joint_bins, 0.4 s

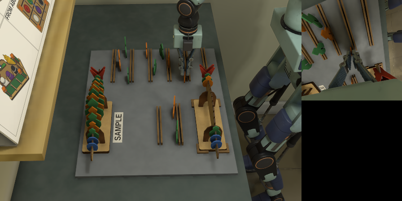R joints -30 40 -33 121 43 31 62, 438 15 68, 0 0 -100, -99 13 0, 6. Torso joints 402. Base. Camera 672 1150 1097, -6 -69 -72, -99 10 -1

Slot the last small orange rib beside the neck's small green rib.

126 126 126 128 126 130 129 0 128 128 128 128
